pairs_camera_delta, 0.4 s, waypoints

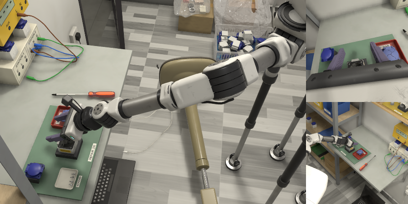R -318 86 1152, -82 22 53, 17 -79 59, 69. Base. Camera 1066, 0 -61 -79

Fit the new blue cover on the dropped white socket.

position x=-32 y=+102 z=-60 rotation rx=+1.4 ry=-7.4 rz=+5.6 | base forward=+0 left=+0 turn_left=+0.0
